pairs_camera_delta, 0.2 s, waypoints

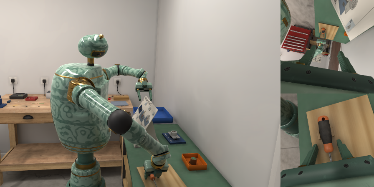R 61 423 1150, -16 74 66, 97 -1 25, 55. L 34 34 1485, 12 81 -57, 98 0 19, 65. Base. Camera 686, 4 -98 -21

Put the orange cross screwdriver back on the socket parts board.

R: position x=+1 y=-11 z=-11 rotation rx=+0.0 ry=+0.0 rz=-0.1 | L: position x=+0 y=+0 z=+0 | base forward=+0 left=+0 turn_left=+0.0
